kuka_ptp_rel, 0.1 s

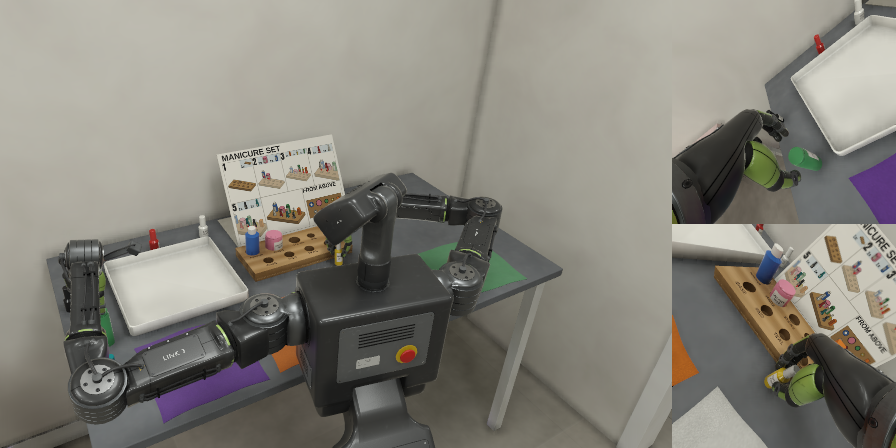R joints 96 45 -95 108 75 -56 33, 501 -101 52, -2 0 -100, 81 59 -2, 17, tips 15 30 124, 24 62 125, 6 63 125, -10 40 58, -21 40 53. L joints 95 110 -74 109 86 -74 15, 331 559 136, 0 0 -100, -96 -27 0, 56, tips 15 -11 125, 23 -82 126, 6 -82 126, -10 -41 66, -21 -39 60. Torso joints 276. Base. Camera -775 376 967, 81 -29 -51, -31 -95 5

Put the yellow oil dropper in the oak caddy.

R: PTP_REL {A1 1.22, A2 -0.18, A3 0.97, A4 -0.51, A5 1.80, A6 -1.37, A7 -0.78}
R: GRIP(2.6)
R: SET_ring({ring_x -0.4, ring_y 0.8, ring_z -1.0})
L: GRIP(55.9)
